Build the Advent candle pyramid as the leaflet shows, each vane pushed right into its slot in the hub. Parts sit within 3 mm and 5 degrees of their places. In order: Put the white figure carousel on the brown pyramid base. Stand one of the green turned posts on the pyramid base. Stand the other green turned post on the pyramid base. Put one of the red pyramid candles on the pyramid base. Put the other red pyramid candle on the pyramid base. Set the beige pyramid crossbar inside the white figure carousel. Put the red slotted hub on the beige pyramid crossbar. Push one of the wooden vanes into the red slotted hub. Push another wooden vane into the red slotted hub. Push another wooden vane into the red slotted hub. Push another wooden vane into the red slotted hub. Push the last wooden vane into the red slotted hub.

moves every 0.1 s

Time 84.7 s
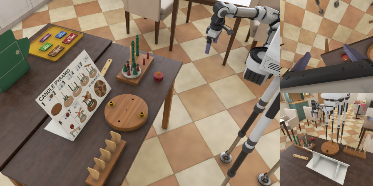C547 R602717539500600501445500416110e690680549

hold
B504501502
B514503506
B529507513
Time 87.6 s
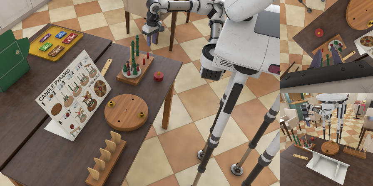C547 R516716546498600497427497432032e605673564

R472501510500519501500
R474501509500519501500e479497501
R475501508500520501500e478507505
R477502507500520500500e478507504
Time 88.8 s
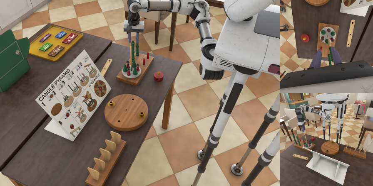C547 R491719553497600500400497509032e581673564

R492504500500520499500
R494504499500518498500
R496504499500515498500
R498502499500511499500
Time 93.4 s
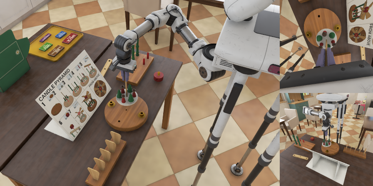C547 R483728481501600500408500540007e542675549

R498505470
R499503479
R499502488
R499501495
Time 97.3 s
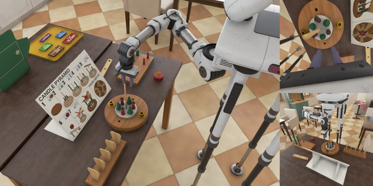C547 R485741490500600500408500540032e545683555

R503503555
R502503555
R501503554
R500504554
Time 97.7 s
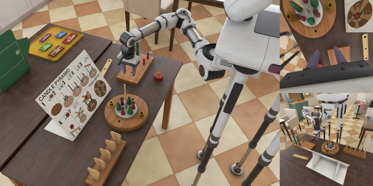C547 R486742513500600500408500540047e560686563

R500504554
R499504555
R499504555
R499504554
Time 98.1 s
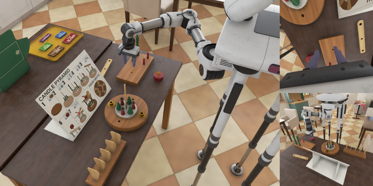C547 R486744535500600500408500540047e569689567

R499504554
R500504555
R500505555
R501505554
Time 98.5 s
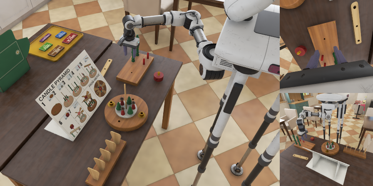C547 R485746558500600500408500540047e575691568

R502505553
R504504549
R506503542
R506503532
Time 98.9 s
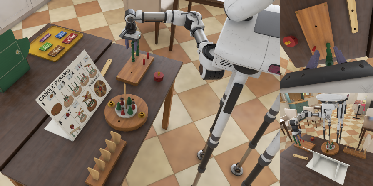C547 R487747577500600500408500540047e577693569

R506502522
R504501513
hold
hold
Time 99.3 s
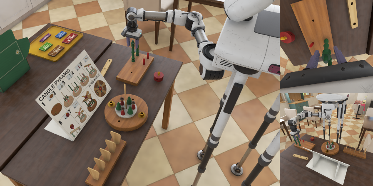C547 R489748581500600500408500540047e578694569

hold
R501500500
R501500500500500500460
R501500501500500500460
R500500500500500500460
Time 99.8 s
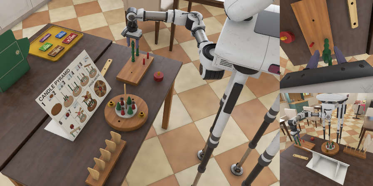C547 R489748581500600500408500540044e579694569

R500500500500500500460
R500500500500500500471
hold
R500499500
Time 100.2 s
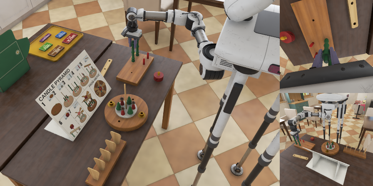C547 R489748581500600500408500540023e579694569

R500493500
R500487500
R499484497
R496484492
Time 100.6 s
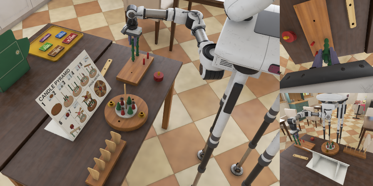C547 R489743581500600500408500540023e579692569

R491485481
R486485470
R482484459
R480484452
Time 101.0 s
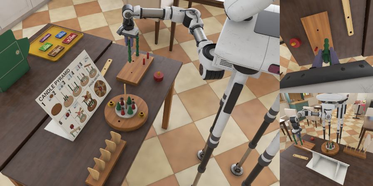C547 R483737567500600500408500540023e574688568

R479483449
R479484448e476493492
R480485448
R481486448
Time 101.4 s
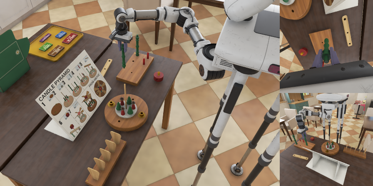C547 R475730546500600500408500540023e564684564

R481485447
R482486446
R483488447500501500500
R483489447
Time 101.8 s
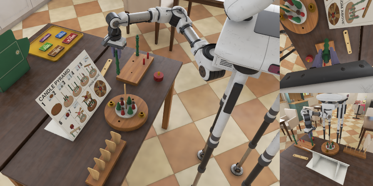C547 R467725524500600500409500541023e552680558

R484490446
R485490445
R487492444
R488493444
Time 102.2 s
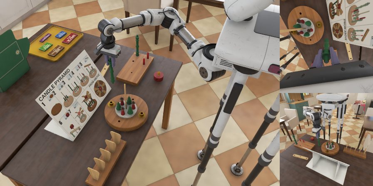C547 R462721501500600500409500541023e540676549

R490496444
R491497444
R494501443
R498504443
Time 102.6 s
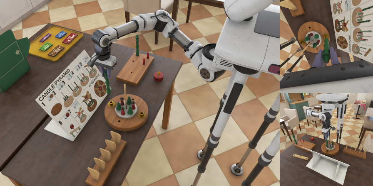C547 R459721478500600500409500541023e528675537

R503509444
R508514446
R516522452
R522527460
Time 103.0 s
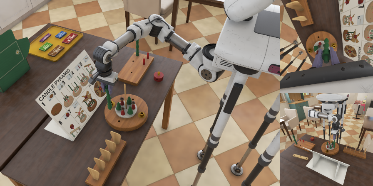C547 R463727457500600501409500541023e520675528

R525529474
R524527485
R519520493
R514513497
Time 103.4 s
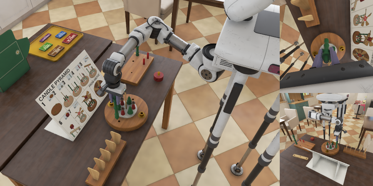C547 R472737451500600500409500541023e519678528

R507507500
hold
hold
hold
hold
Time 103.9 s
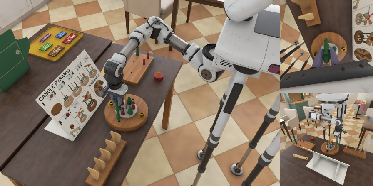C547 R473739451500600500409500541023e520679529

R501503500
R502507499
R501508499
R500506499
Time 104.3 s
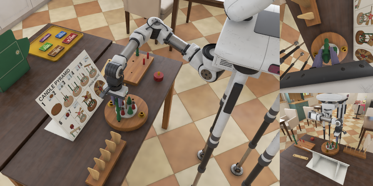C547 R473741451500600500409500541023e519680529

R500505500
R500506500
R500508500
R500510500
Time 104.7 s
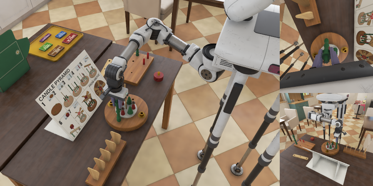C547 R473744451500600500409500541023e519681529

R501510500
R500508500
R500505500
hold
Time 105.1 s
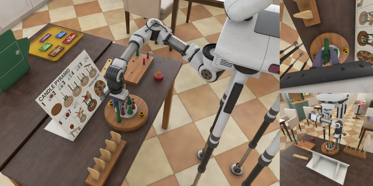C547 R473746451500600500409500541023e519682529

hold
R500503500500500500524
hold
hold
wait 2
